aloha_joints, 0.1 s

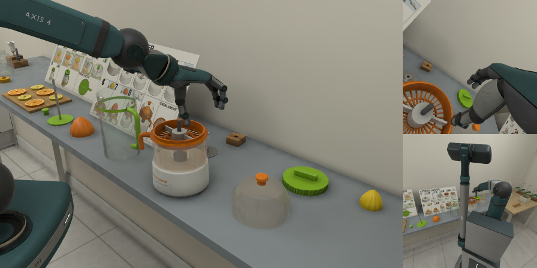R joints -33 -12 128 11 -3, 444 267 1055, 25 13 -96, 78 56 27, 73, tips 15 2 125, 23 91 125, 6 90 125. Torso joints 521. Base. Camera 516 -548 1398, -8 89 -44, 100 9 -1
[-0.579, -0.208, 2.227, 0.197, -0.050, 0.76, 0.015, 0.002, 0.125, 0.023, 0.091, 0.125, 0.006, 0.090, 0.125, 0.521, 0.000, 0.000, 0.000]

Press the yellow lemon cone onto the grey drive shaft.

[-0.528, -0.107, 2.138, 0.194, -0.046, 0.76, 0.015, 0.002, 0.125, 0.023, 0.091, 0.125, 0.006, 0.091, 0.125, 0.521, 0.000, 0.000, 0.000]
